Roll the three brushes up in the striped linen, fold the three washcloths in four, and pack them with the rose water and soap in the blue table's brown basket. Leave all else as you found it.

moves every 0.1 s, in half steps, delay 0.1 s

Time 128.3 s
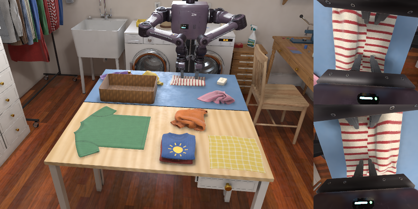C531 R549715702508600499489500401014e478632732 L574715698491600501511500599028e645614715

hold
hold
L500498500500500500497
L501498502499500498497
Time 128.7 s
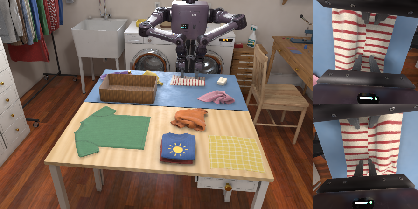C531 R549715702508600499489500401014e478632732 L574715698491600501511500599022e645614715

hold
L500498503500500500497
hold
R500500503 L500500500498500501497
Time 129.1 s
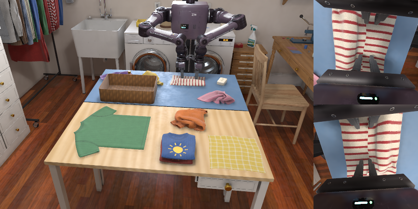C531 R549715702508600499489500401014e478632732 L574715698492600501511500599022e644614715

hold
L500498503500500500500
L501498504500500500497
L500498503500500500500
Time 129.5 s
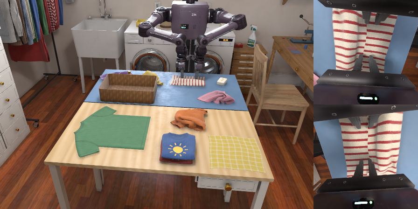C531 R549715702508600499489500401014e478632732 L574715698491600501511500599019e645614715

L500500503500500500496
hold
hold
L501500502
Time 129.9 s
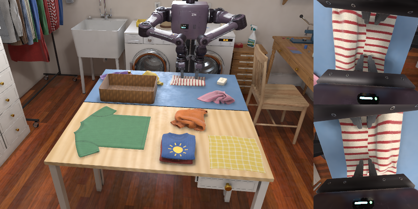C531 R549715702508600499489500401014e478632732 L574715698491600501511500599012e645614715

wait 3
R501502502 L500502503
R500508500e505492496 L500506503
R500512500502500499500e505490496 L500512503
R499512498e503494498 L500514503
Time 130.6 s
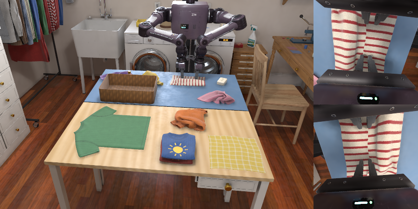C531 R549716702508600499489500401014e478631732 L574716698491600501511500599012e645614715

R500512500e502498499 L500512503
R498510501 L501508502
hold
L500500503
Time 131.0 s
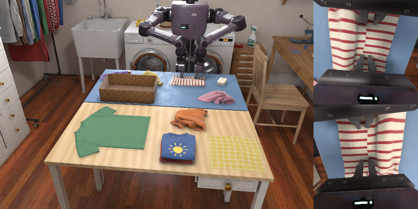C531 R549719701509600500489501401014e479631732 L574719698491600501511500599012e644616715

hold
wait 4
L500496500
hold
hold
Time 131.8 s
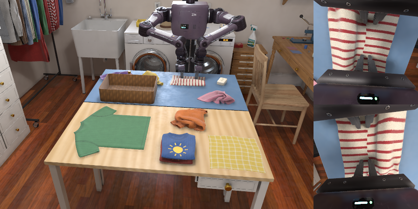C531 R549719701509600500489501401014e479631732 L574719698491600501511500599012e644616715

hold
R501500502 L500500503
R501502502 L500502503
L500504503
R500502503 L501504502
R500504503499500498504 L500504503500500500504
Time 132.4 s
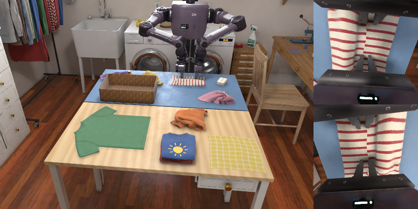C531 R549720701509600500489501401014e479631732 L574720698491600501511500599012e644616715

L500504503
R500504503 L500506503
hold
hold
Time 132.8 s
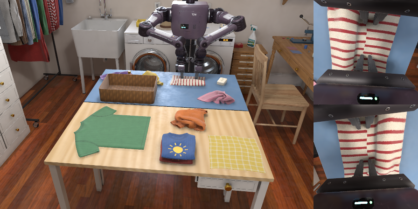C531 R549720701510600499489500401014e479631732 L574720698491600500511501599015e644617714

hold
R500502500501498502504 L500504500502500499504
R499502498 L500504497
R498504497500500500504 L500504497500500500505
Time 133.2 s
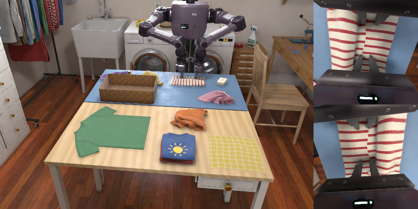C531 R549720701509600499490500401022e479631732 L574720698492600501511500599019e643617714

R499502498 L500504497
R499502498500500500505 L500504497501500502504
R499502496 L499504496
R499502496500500500504 L499504496500498500504
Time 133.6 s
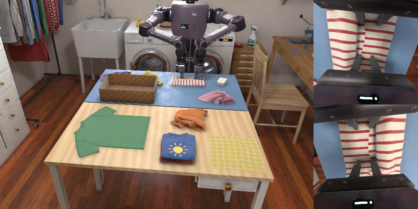C531 R549720701509600499490500401030e479631731 L574720697491600501511500599028e643617714

R499502496 L500504497
R498502497500500500504 L500504497500500500504
R499502498 L500504497
R499502498502500499504 L500504497502500499505
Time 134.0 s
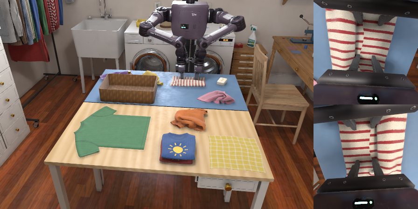C531 R549720699509600499490500401038e479631731 L574720696491600500510500599035e643617714

R499502496 L500504497
R499502496501500502505 L500504497500500500504
R498502497 L500504497
R499502498500500500504 L500504497500500500504
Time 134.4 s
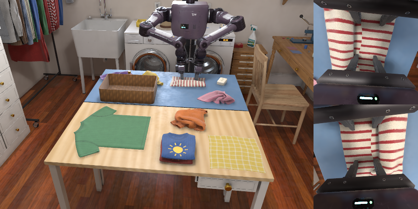C531 R549720698509600499490500401046e480631731 L574720695492600501510500599043e642617714

R498502497 L500504497
R499502496 L500504497
R499502496 L500504497
L500504497
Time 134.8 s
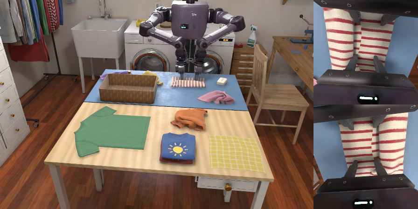C531 R549720697509600499489500401050e480631731 L574720694492600500510500599047e642617714

hold
hold
hold
R498502501496500501500 L501502502498500501500
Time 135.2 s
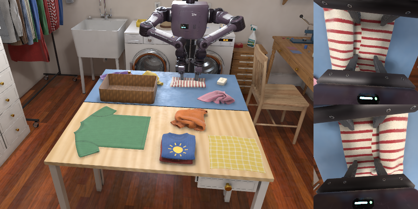C531 R549720697509600499489500401050e480631731 L574720693492600500510500599047e642617714

R498500501493500501500 L501500502494500502500
R498498501491500502500 L501498502491500502500
R498498501491500502500 L501498502491500502500
hold
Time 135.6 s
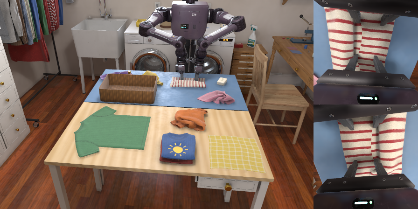C531 R549720697509599495489496401050e479631731 L574720693491600497510504599047e643616714

L501500502497500500500
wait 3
R498502501 L501502502
L500504503
R498504501
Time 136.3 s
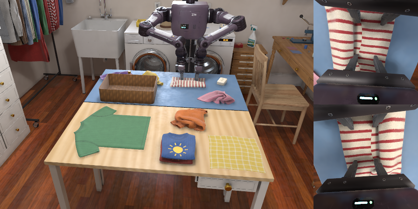C531 R548719697508599493489494401050e479631732 L574720693490599495510506599047e644616715

R501504502498500501504 L501504502500500500504
hold
hold
R500504503
hold
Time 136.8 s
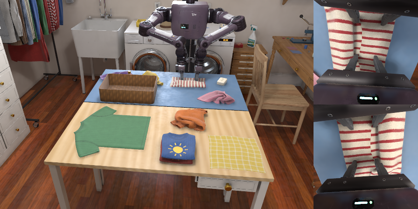C531 R548719697508599493489494401054e479631731 L574720693490599495510506599047e644616715

L500504503
R498502501500500500504 L501504502499500498504
R500502500 L500504500
R500504497498498501504 L499504498500500500505
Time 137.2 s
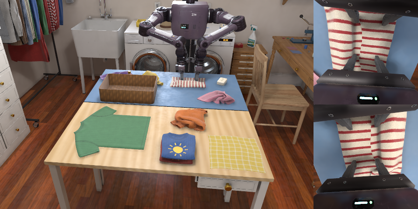C531 R548719697508599493489494401058e479631731 L574720693490599495510506599055e644616714

L500504497
R499502496497500500504 L500504497498500501504
L499506496
R499504496499500498504 L500506497497500500503
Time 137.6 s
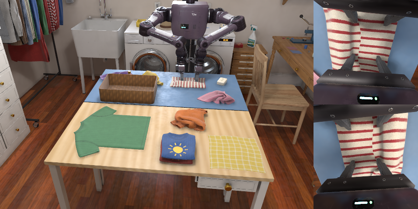C531 R548719696507599493490494401066e479630731 L574720693491599495510506599064e643616714

R499502496 L499506496
R499502496498500501504 L499506496498500501504
R498502494 L501504494
R499504496498500501504 L500504497497500500504
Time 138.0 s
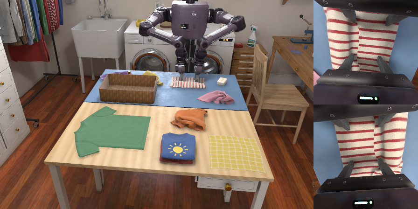C531 R548719695508599493490494401075e480630731 L573720692490599495510506599071e643617714

R499502496 L499504496
R500502497 L500506497
R499502496 L500504497
L502504496
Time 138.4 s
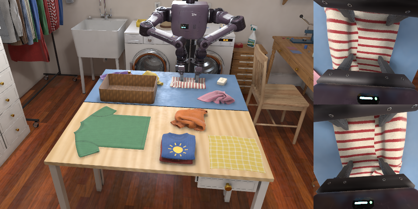C531 R548719694507600493490494401079e480630731 L573719691491599495510506599075e643617714

R500502497 L500504497
hold
hold
hold
hold
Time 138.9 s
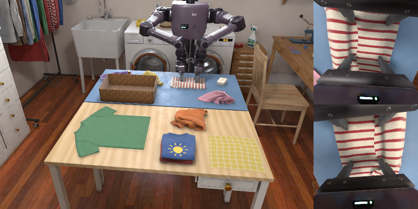C531 R548719694507600493490494401079e480630731 L573719690491599495510506599075e643617714

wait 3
R500502500497500500504 L500506500498500501504
hold
L500504500
hold
hold
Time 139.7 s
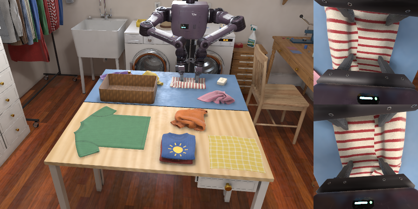C531 R548719693508599493490494401082e480630731 L573719690490599495510506599079e643617714

hold
R500502500499500498504 L500506500497500500504
L500504497
R500502497498500501504 L500504497497500500504
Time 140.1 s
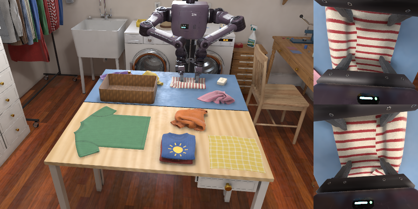C531 R548719693508599493490494401087e480630731 L573719690490599495510506599083e643617714

R499502496498500501500 L500504497
R500502497497500500504 L500506497498500501504
R499502496 L499506496
R499502496 L499504496
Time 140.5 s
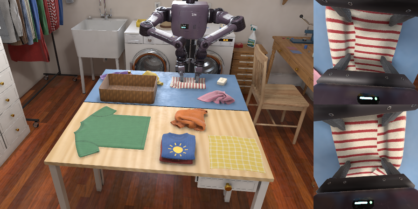C531 R548719692508599493490494401095e480630731 L573719689490599496510505599091e642617714

L499504496
R500502497
R500502497 L500504497
hold
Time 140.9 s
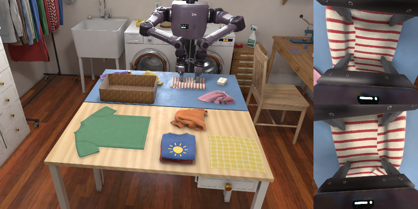C531 R548719692508599493490494401095e480630731 L573719688490599496510505599091e642617714

hold
hold
R500496503498500501497 L501498504498500497497
R501492507500500503500 L505494509
R501488512500500503500 L503490513498502497500
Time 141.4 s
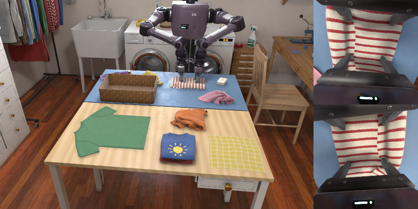C531 R548719692507600493490494401095e481630731 L573719688491600495510506599091e642617714

R499486516500500503500e506484495 L504486515499502496500
R497488520502500503497e508478494 L503488518501500494497
R494492522504500505500e506478495 L504490522502500493500
R493494523505500506497e505480496 L504492522502500493497
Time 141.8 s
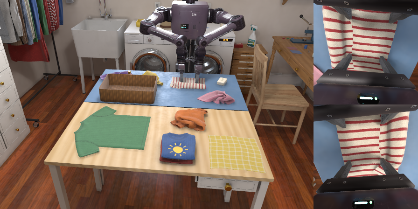C531 R547717694505600494490495401089e481627730 L574717691494600495511506599085e642615714

R491494525505500506500e509486495 L506494524504500495500
R491494527506500505497e502488499 L505494526505500494497
R491494527505500504500e503486498 L506496528
R491498527502500503497e500488500 L505500526503500498497
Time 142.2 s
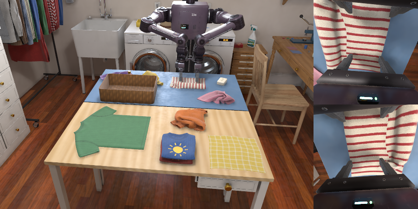C531 R545716700501600499490499401083e482623729 L575716697500600498511502599079e640614714

R493500523e497484500 L504498525
R492508526500500500497e494488502 L504508525502500499497
R493508523e494492502 L506508521
R497508512500500500497 L503508513500500500497
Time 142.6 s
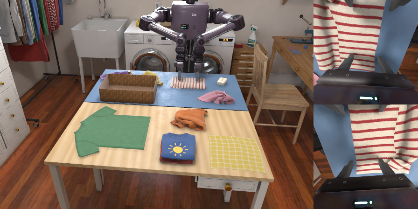C531 R544716705500600499490499401077e480620730 L576717701500600499511501599073e641614714

R499512508 L502514509
R501514504500500500497 L501514504500500500497
R500516503 L501514502
R500510503500500500497 L500508500500500500497
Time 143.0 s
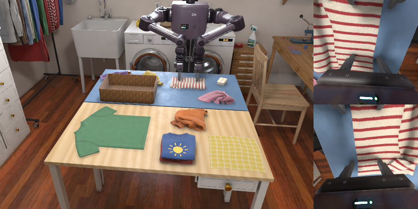C531 R544719707500600499490499401071e480620730 L577720703500600499511501599067e641616714

hold
R501498502500500500497 L500500503500500500497
hold
R498498501500500500497 L500500503500500500497
